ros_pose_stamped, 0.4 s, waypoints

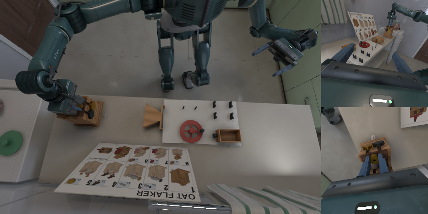R 449 -561 176, 0 1 -100, 97 -23 0, 22. L 388 218 191, 35 -93 -7, -93 -34 -10, 110. Base. Camera 673 -250 739, -29 2 -96, 14 99 -2
right_pose: {position: {x: 0.4487, y: -0.5608, z: 0.1764}, orientation: {x: -0.783, y: -0.622, z: -0.002, w: 0.002}}
right_gripper: {position: 0.0224}
left_pose: {position: {x: 0.3883, y: 0.2177, z: 0.1909}, orientation: {x: 0.578, y: -0.447, z: 0.580, w: 0.359}}
left_gripper: {position: 0.1100}
base: {forward: 0.0000, left: 0.0000, turn_left: 0.000}

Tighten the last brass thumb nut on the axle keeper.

right_pose: {position: {x: 0.4495, y: -0.5599, z: 0.1763}, orientation: {x: -0.983, y: -0.186, z: 0.001, w: 0.003}}
right_gripper: {position: 0.0166}
left_pose: {position: {x: 0.3886, y: 0.2178, z: 0.1904}, orientation: {x: 0.579, y: -0.447, z: 0.580, w: 0.359}}
base: {forward: 0.0001, left: 0.0000, turn_left: 0.000}
